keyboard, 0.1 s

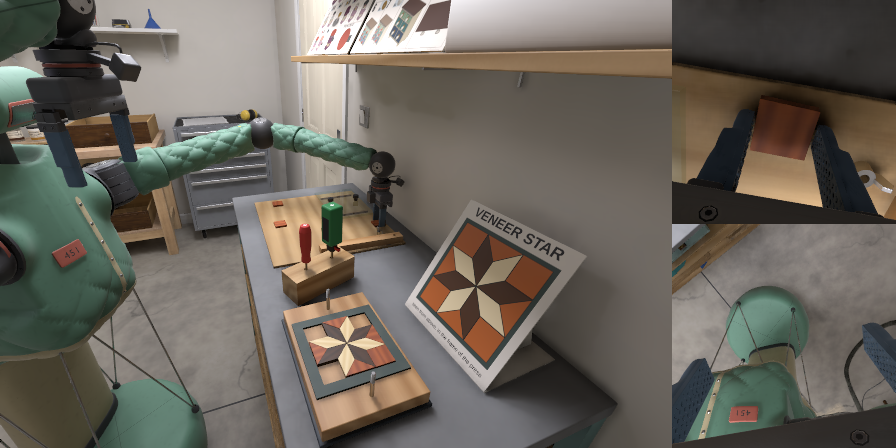R -344 143 472, 0 100 0, -2 0 -100, 110. L 157 527 1062, 1 100 0, 28 0 -96, 43. Camera 553, 0 45 89, 100 0 0

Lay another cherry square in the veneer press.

L> x13
